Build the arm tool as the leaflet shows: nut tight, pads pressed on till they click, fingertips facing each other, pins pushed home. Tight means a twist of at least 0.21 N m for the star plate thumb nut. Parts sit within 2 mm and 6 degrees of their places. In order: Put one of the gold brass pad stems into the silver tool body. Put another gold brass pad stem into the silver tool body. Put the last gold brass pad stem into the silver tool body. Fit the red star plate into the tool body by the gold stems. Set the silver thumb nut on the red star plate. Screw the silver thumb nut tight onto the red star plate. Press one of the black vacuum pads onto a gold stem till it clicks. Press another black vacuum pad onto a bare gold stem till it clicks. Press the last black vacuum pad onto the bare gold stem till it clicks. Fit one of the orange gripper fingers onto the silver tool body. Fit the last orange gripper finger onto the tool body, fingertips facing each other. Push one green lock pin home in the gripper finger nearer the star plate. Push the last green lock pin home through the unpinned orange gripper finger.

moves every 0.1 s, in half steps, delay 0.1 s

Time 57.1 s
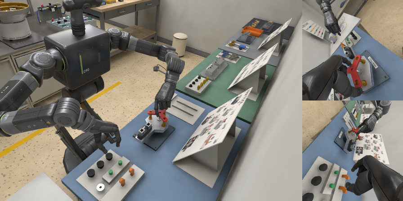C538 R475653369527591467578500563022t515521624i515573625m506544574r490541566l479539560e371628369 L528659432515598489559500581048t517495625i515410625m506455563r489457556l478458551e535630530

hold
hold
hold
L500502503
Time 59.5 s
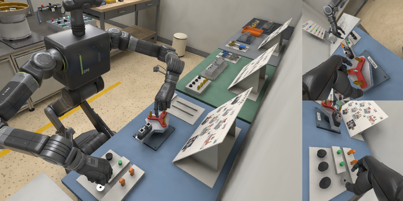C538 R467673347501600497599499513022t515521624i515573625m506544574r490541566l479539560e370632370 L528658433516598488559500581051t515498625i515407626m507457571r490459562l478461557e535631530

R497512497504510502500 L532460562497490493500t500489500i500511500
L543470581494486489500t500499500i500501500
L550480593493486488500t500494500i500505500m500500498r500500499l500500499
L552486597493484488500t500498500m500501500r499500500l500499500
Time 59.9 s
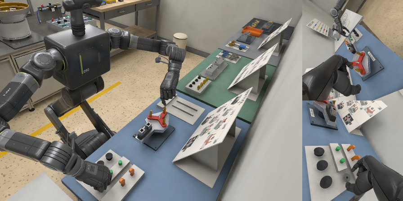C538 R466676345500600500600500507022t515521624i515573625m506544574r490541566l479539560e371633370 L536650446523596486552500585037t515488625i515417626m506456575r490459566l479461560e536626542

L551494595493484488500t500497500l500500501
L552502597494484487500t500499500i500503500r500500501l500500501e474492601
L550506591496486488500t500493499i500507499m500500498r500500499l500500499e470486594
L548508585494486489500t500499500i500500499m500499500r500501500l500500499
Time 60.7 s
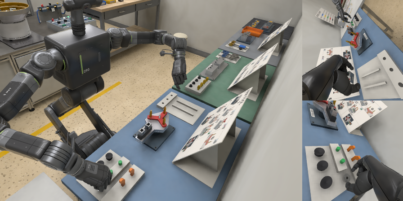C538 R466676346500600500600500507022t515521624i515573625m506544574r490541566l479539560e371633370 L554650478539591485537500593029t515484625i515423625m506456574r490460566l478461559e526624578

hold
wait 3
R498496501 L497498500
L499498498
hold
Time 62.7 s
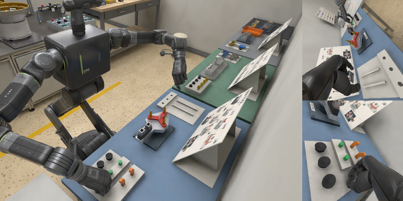C538 R467684346500600500600500507014t515527625i515568626m506544574r490541566l479539560e371635370 L554651478539591485536500593029t515484625i515423625m507457574r490460566l478461559e526624579

Rt501512497i501491497m500500497r500500497l501500497
Ri501490498
Rm500500497r500500497l501501497
Rm500500497r500500497l501500497
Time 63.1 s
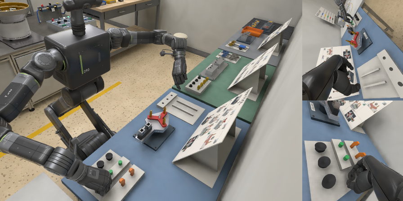C538 R467684346500600500600500507012t515528624i515567625m506544572r490541564l479539557e371635370 L554651478539591485536500593029t515484625i515423625m507457574r490460566l478461559e526624579

R498492501m500500497l500500498
R498482501500498500500m500500497r500500497l500500498
R500462503502490499500
R503442507502482499500m500500497r500500497l500501498e512482493
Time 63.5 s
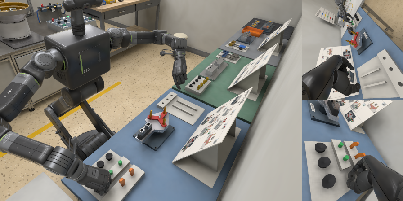C538 R467683346500600500600500507012t515528624i515567625m506544568r491540560l479540555e371635370 L554651478539591485536500593029t515484625i515423625m507457574r490460566l478461559e526624579

R515430521500470500500
R527426540498460501500m500500497r499501498l500501498
R542436561500454500500
R553446575500452500500
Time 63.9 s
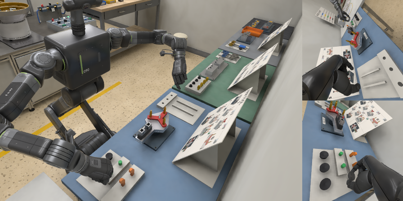C538 R470670350500600500596500527012t515528624i515567625m506544565r490541558l479541552e376632369 L554651478539591485536500593029t515484625i515423625m507457574r490460566l478461559e526624579

R558454584500452500500m500501499r500501499l500501499
R560456588500452500500
R558460587500452500500
R559458589500452500500t500510498r500502499e590486507
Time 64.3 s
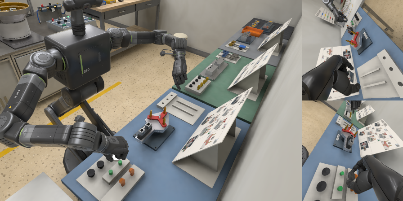C538 R481660366500600500581500558012t515528624i515567625m506545563r490542556l478542551e392633368 L554651478539591485536500593029t515484625i515423625m507457574r490460566l478461559e526624579

R559460589501452502500
R559462586500452500500
R560472588502454499500
R561480592502454499500
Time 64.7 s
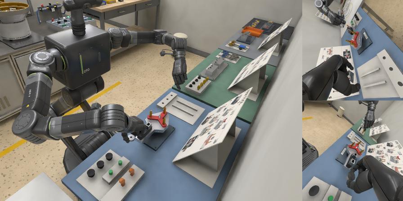C538 R494652385500600500556500583012t515528624i515567625m506545563r490543556l478542551e412630370 L554651478539591485536500593029t515484625i515423625m507457574r490460566l478461559e526624579

R561490592500452500500
R561494592500452500500
R561498592500452500500e599476562
R561500592500454500500e595470570
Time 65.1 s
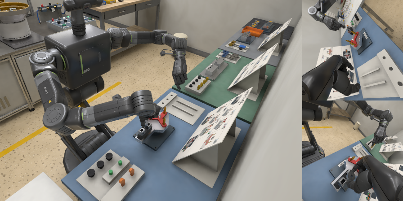C538 R508650404500600500524500597012t515528624i515567625m506545563r490543556l478542551e434627380 L554651478539591485536500593029t515484625i515423625m507457574r490460566l478461559e526624579

R558502587499456498500e587460573
R551506579500460497500e578466578
R538516557500472497500e557482564
R524528540500484500500
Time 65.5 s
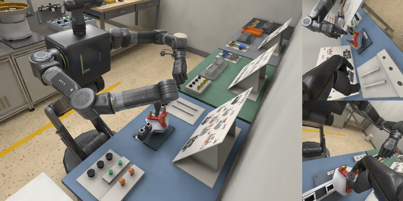C538 R520651422500600500492500600012t515528624i515567625m506545563r490543556l478542551e452620395 L554651478539591485536500593029t515484625i515423625m507457574r490460566l478461559e526624579

R511530520500492500500
R505522509
R498512501
hold
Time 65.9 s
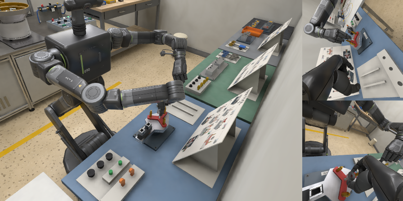C538 R524657428499600500484500599012t515528624i515567625m506545563r490543556l478542551e457621402 L554651478539591485536500593029t515484625i515423625m507457574r490460566l478461559e526624578

hold
hold
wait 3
R496496498
hold
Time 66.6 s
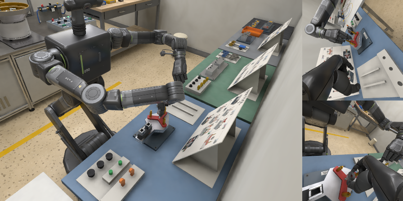C538 R524657428500600500484500599012t515528624i515567625m506545563r490543556l478542551e457622402 L554651478539591485536500593029t515484625i515423625m507457574r490460566l478461559e526624579

hold
hold
R496500498
R497502497
R497502497
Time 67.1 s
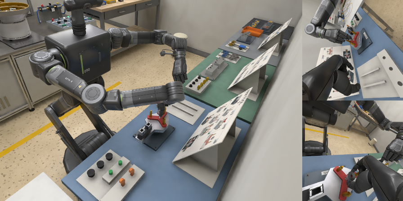C538 R524657428500600500484500599012t515528624i515567625m506545563r490543556l478542551e457622402 L554651478539591485536500593029t515484625i515423625m507457574r490460566l478461559e526624579

R499502498
R497504500
R497504500
R496504498
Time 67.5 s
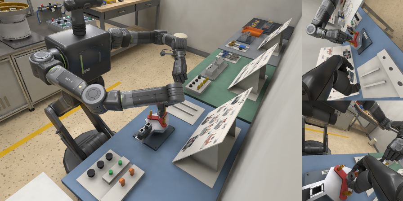C538 R524659427500600500484500599012t515528624i515567625m506545563r490543556l478542551e457622402 L554651478539591485536500593029t515484625i515423625m507457574r490460566l478461559e526624579

R497506500
hold
hold
hold
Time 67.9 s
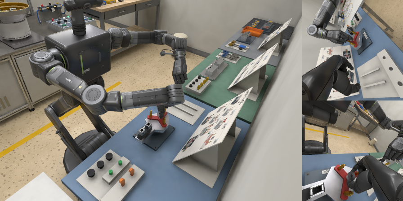C538 R524660427500600500484500599012t515528624i515567625m506545563r490543556l478542551e457623402 L554651478539591485536500593029t515484625i515423625m507457574r490460566l478461559e526624579

R496502501t499512497i502487497
R494508499t500515496i503485496
R497512500i503484495
R498510501499508498500t502517495i503483495
R498506501499544498500i502483495
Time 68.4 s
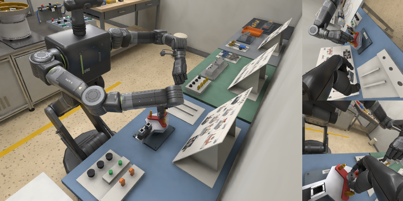C538 R524662427500600500484500599012t514529624i516566625m506545563r490543556l478542551e457624402 L554651478539591485536500593029t515484625i515423625m507457574r490460566l478461559e526624579

R497500500500586500500e434532428
R496500498500608500500
R496500498502612499500
R497500500502610499500
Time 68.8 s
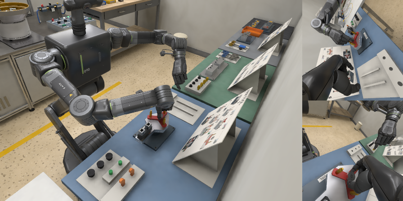C538 R524662427499600499534501594012t513529624i516566625m506545563r490543556l478542551e446629390 L554651478539591485536500593029t515484625i515423625m507457574r490460566l478461559e526624579

R497500500502602499500
R497500500502600499500t504518495
R497500500502600499500e487498490
R497500500500600500500
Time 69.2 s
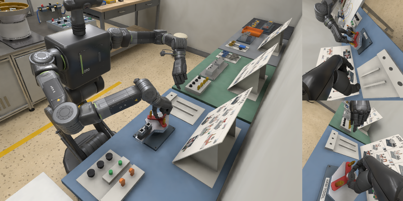C538 R524662427499600500589501546012t513529624i516566625m506545563r490543556l478542551e435630382 L554651478539591485536500593029t515484625i515423625m507457574r490460566l478461559e526624579

R497500500500604500500
R497500500499608498500
R497500500498610501500
R498500501498614501500e570492562
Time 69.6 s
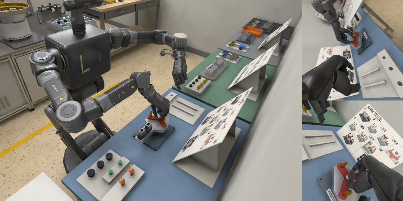C538 R524662427500600501597500474012t515529624i516566625m506545563r490543556l478542551e439630384 L554651478539591485536500593029t515484625i515423625m507457574r490460566l478461559e526624579

R498500501498614501500e573460565
R497500500498614501500e570428567
R497500500500614503500e565416574
R497500500500614503500e558422582
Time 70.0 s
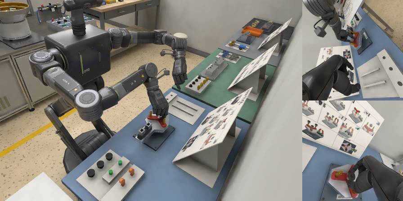C538 R524662428501600501548500412012t514529624i516566625m506545563r490543556l478542551e453622397 L554651478539591485536500593029t515484625i515423625m507457574r490460566l478461559e526624578

R496500498500614503500e553440588
R496498498498598501500t505517495e541456580
R497498500498558501500
hold
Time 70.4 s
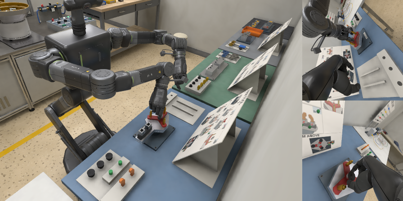C538 R524662428501600500472500404012t514529624i516566625m506545563r490543556l478542551e463609413 L554651478539591485536500593029t515484625i515423625m507457574r490460566l478461559e526624578

R496498498
hold
Rt502511497i501490497
R497496500t500502500i500498500
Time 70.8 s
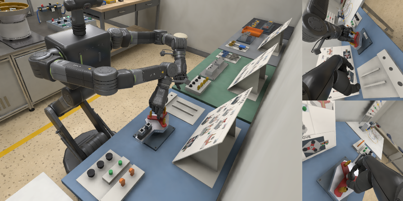C538 R524662428500600499464500407012t516528624i516566625m506545563r490543556l478542551e464609415 L554651478539591485536500593029t515484625i515423625m507457574r490460566l478461559e526624578

R497492500501496502500t499499500i500501500
R497484500500488500500t499499500i500502500
R497480500502468499500t500499500e491476482
R497486500502432499500t500498500i500502500e475468456
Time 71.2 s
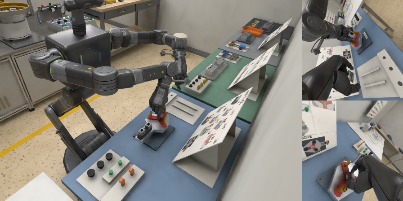C538 R524661427500600499468499405015t515526625i515568625m506545563r490543556l478542551e464608414 L554651478539591485536500593029t515484625i515423625m507457574r490460566l478461559e526624578

R494494499500406500500t500496500i500503500m500500502r500499501l500499501e463474438
R494498499500394500500m500499506r500499502
R497498500500392500500r500498506l501498505e443480426
R497498500500392500500m500500506r500499504l501499504
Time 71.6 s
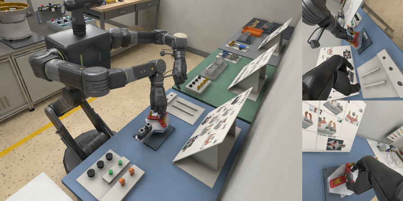C538 R524660427500600500527500404019t515523625i515570625m506544565r490543557l478541551e456602402 L554651478539591485536500593029t515484625i515423625m507457574r490460566l478461559e526624578

R497498500500394500500m500500506r500499506l501499506
R497498500502392499500r500499505e432508432
R497498500502394499500r500498503l500499503
R497498500502402499500r500500502
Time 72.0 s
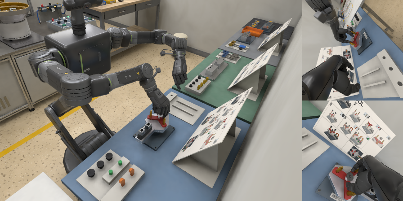C538 R524660428500600499587500451020t515522625i515571625m507544573r490541564l479539558e443601387 L554651478539591485536500593029t515484625i515423625m507457574r490460566l478461559e526623579

R499498498503408500500r500500501l500500501e463512470
R499498498503414500500
R500496497502418499500
R499498498502420499500
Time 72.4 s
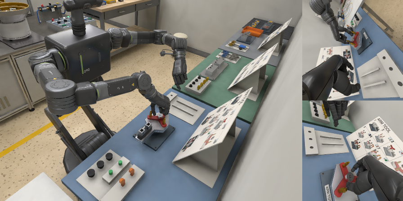C538 R524660428499600499599501517020t515522625i515571625m507544574r490540566l479539559e435604380 L554651478539591485536500593029t515484625i515423625m507457574r490460566l478461559e526624579

R499498498502418499500
R499498498502418499500e525562516
R499498498500412500500
R497500500500404500500
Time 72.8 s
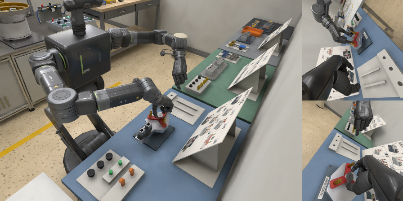C538 R524660427500600500573500568020t515522625i515571625m506544574r490540566l479539560e436614380 L554651478539591485536500593029t515484625i515423625m507457574r490460566l478461559e526624579

R498500501500396500500
R498500501500392500500
R496500501499406498500t500506500i499495500
R496508501499432498500
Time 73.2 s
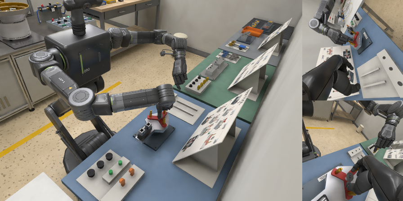C538 R524660427500600500509500600020t515522625i515571625m507544574r490540566l479539560e450619393 L554651478539591485536500593029t515484625i515423625m507457574r490460566l478461559e526623579

R496510498497462500500t500506500i500495500
R496508498498484501500t500500499i501494500
R497504497498520501500t501507498i501494498e488498482
R499502498497566500500t501514496i501488496m500500497r500500497l500500497
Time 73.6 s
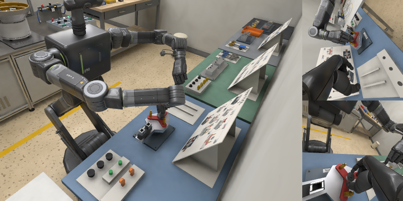C538 R524662428500600501476499597015t515525625i515567626m507544574r490540566l479539560e458619403 L554651478539591485536500593029t515484625i515423625m507457574r490460566l478461559e526623579

R497500497497598500500t502520495i502484495l501500497
R495500497502610499500m500500497r500500497e416504411
R496498498502608499500m500500497r500500497l501501498
R497498500502600499500t502516496i503483495m500500497l501500498e439464449
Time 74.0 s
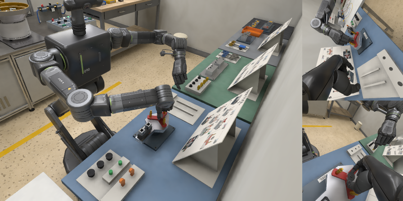C538 R524662427499600499534501594012t515528624i515566625m507544571r490540563l479539557e445620387 L554651478539591485536500593029t515484625i515423625m507457574r490460566l478461559e526624579

R498500501500592497500t502515496m500500497r500500497l500500498
R497500500500586497500m500500497r500500497l500500498
R496500501502582499500
R496500501502580499500m500500497r500501498l500501498e497472500
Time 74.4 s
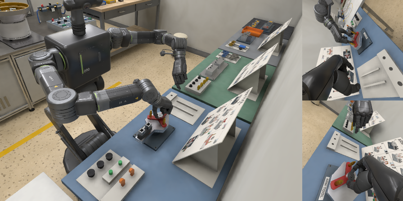C538 R524662427500600499585501552012t515528624i515566625m507544567r491540560l479540554e435611379 L554651478539591485536500593029t515484625i515423625m507457574r490460566l478461559e526623579

R496500501500584500500e509510505
R497500500500594500500e531528519
R497500500500604500500m500501498r499501499l500501499
R497500500500610500500
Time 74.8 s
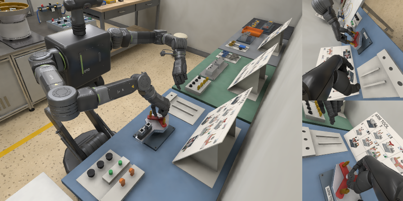C538 R524662427500600500600500493012t515528624i515566625m507544564r491541558l479541552e436611381 L554651478539591485536500593029t515484625i515423625m507457574r490460566l478461559e526624579

R497500500498614501500
R498500501498616501500r500501499l500501499e578486578
R497500500498618501500e572482583
R496500501498616501500e567472590
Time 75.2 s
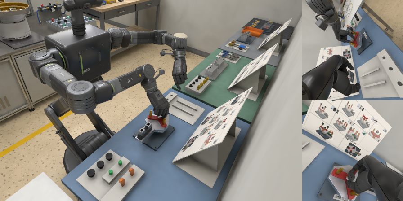C538 R524662427500600501564501423013t515528624i515566625m507545563r490542557l478542551e449610392 L554651478539591485536500593029t515484625i515423625m507457574r490460566l478461559e526624579

R497500500498616501500e563484593
R497498500500616503500
R497498500500594503500e540510575
R496498501500554503500t504517495r500501499
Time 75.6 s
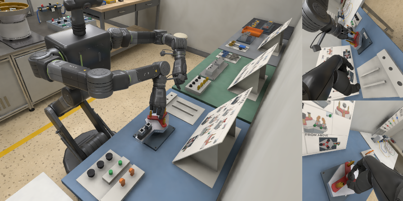C538 R525662427501600500487500401013t514527624i515566625m507545563r490542556l478542551e462608409 L554651478539591485536500593029t515484625i515423625m507457574r490460566l478461559e526624578

hold
hold
hold
Rt501509498i501491498
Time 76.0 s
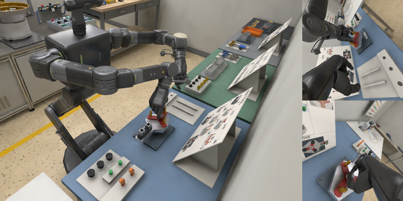C538 R524662427500600500464500407013t516527624i515566625m507545563r490543555l478542551e464608415 L554651478539591485536500593029t515484625i515423625m507457574r490460566l478461559e526624578

R497494500500498500500t499501500i500499500
R497488500500490500500t499499500i500501500
R497484500500476500500t499499500i500501500
R497486500502444499500t500498500i500501500
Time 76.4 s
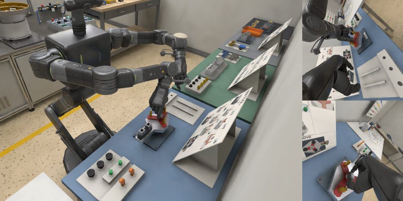C538 R524661428500600500467500406015t515526625i515568626m507545563r490543555l478542551e464607414 L554651478539591485536500593029t515484625i515423625m507457574r490460566l478461559e526624578

R496494498502412499500t500497500i500502500e464470439
R496498498500394500500t500496500i500503500m500499505r500499502l500499501
R496498498500392500500m500498507r500498506l501497503
R497498500500392500500t500499500m500498508r500499504l501498506e440488425
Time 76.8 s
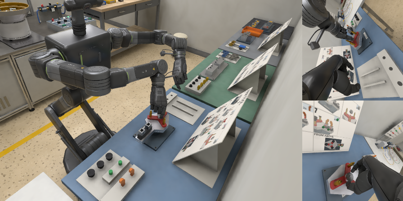C538 R524660427500600500521500402019t515523624i515570626m507545564r490543556l478542551e457602403 L554651478539591485536500593029t515484625i515423625m507457574r490460566l478461559e526624578

R497498500502392499500i500501500m499500506r500499506l500499504
R496498501502392499500m499501504r500499505
R497498500502394499500m500500502r500499505l500500502e437510441
R497496500502400499500m500500502r500500502
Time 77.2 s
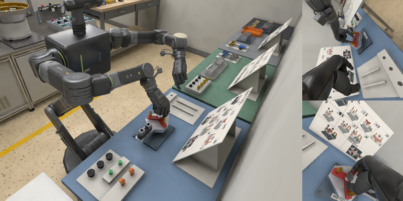C538 R524660428499600500584500446020t515522624i515572626m506543572r490541563l478540556e444602388 L554651478539591485536500593029t515484625i515423625m507457574r490460566l478461559e526624579

R499496498502406499500r500500501e457510466
R499498498502412499500l500500502
R500498497502418499500
R499498498503420500500
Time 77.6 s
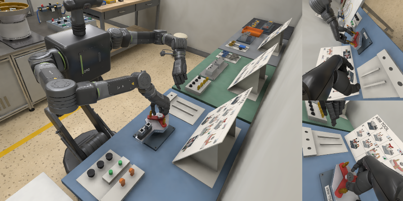C538 R524660428500600499599500513020t515522624i515572626m506543574r490540566l478540558e435604380 L554651478539591485536500593029t515484625i515423625m507457574r490460566l478461559e526624579

R499498498503420500500l501499501
R499498498502416499500e523560512
R499500498500412500500
R497500500500406500500
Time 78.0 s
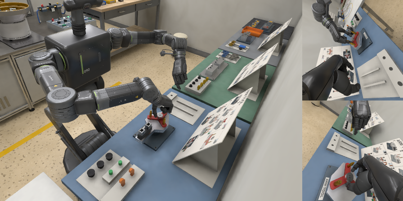C538 R524660427500600500576500565020t515522624i515572626m506543574r490540566l479539560e436613380 L554651478539591485536500593029t515484625i515423625m507457574r490460566l478461559e526624579

R497498500499400498500
R497498500499392498500
R497500503500400500500t500504500i500495500
R497506503500424500500t500505500i500494500
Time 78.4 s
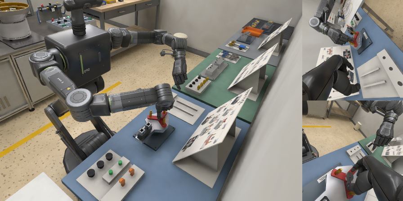C538 R524660427500600500515500599020t515522624i515572626m506543574r490540566l479539560e449619391 L554651478539591485536500593029t515484625i515423625m507457574r490460566l478461559e526624579

R497510500500452500500t500505500i500494500
R495510497497478500500t499500500i500494500
R496506498497506500500t500503499i500497499e495496494
R497504497497552500500t500510498i501491498m500500498r500500499l500500498e458506444
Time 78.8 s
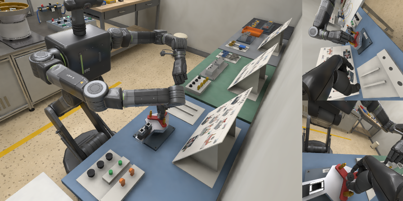C538 R524662428500600501476499597015t515525625i515567626m506543574r490540566l479539560e458619403 L554651478539591485536500593029t515484625i515423625m507457574r490460566l478461559e526624579

R497500497498590501500t502517496i502486496m500500497r500500497l500500497
R495498497500610500500t502518495i502483494m500500497l501500497e413508408
R496498498502610499500t503518495i502482494m500500497r500500497l501501497
R497498500502602499500t504517495m500500497r500500497e435466445
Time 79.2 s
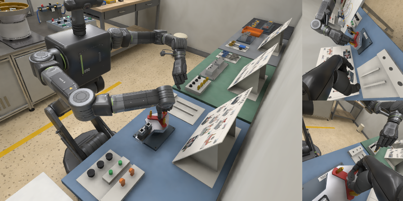C538 R524662428499600499529501596012t513528624i515565626m506543572r490540563l479539557e446620388 L554651478539591485536500593029t515484625i515423625m507457574r490460566l478461559e526624579

R497496500502592499500t504516496m500500497r500500497l500500498
R497496500500588497500m500500497r500500497l500500498
R497498500500584497500
R496498501500580500500m500500497r500501497l500501498
